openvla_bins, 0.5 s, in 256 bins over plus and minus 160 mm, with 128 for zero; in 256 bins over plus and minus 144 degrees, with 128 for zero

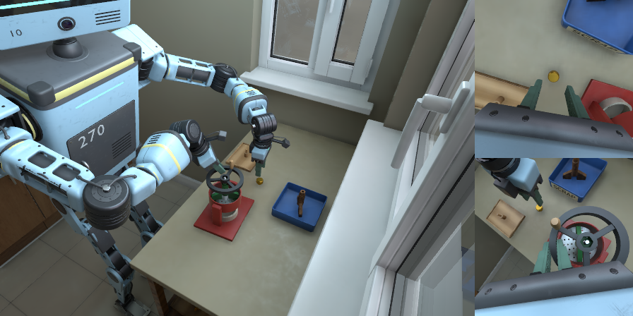R -58 35 1047, 46 53 71, 32 65 -69, 13. L 90 42 1193, -1 77 64, -35 59 -72, 46. Base. Camera 877, 2 -77 -64

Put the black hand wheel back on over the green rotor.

128 135 134 128 128 128 1 128 128 128 128 128 128 107 128 128 128
